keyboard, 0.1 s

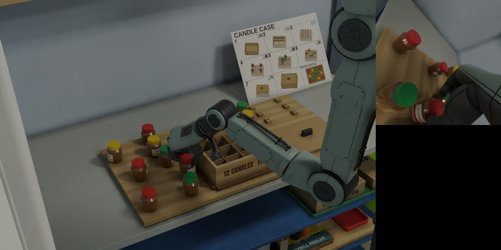R -49 939 1278, 6 90 42, -99 0 16, 19, tips 20 29 148, 21 82 150, 8 53 82, -13 49 74. Base. Camera 1860, -2 54 84, 100 5 0

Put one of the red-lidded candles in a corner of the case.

> d1 r19 w1 x15 middle 0 0 -1 ring 0 1 -1
